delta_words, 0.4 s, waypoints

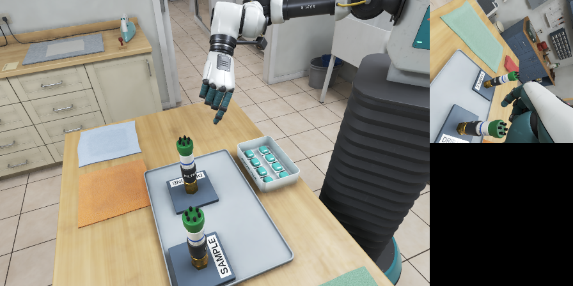R -18 379 593, -34 94 -5, 14 0 -99, 45, tips 15 6 124, 15 88 125, 7 43 74, -10 41 66, -21 39 60. Base. Camera 656, -3 64 77, 100 5 0

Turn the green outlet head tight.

R up 1 near 1 tipaway 0 close 1t500500500m500500500r500500499l500500500 B501500500
